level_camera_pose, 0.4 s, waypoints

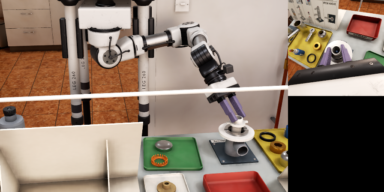R 293 528 1010, 45 68 -58, -78 -2 -63, 30. Camera 663, 0 41 91, 100 0 0
R573632502545568442422498437030

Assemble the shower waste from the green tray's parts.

R573639502545568442422498437021
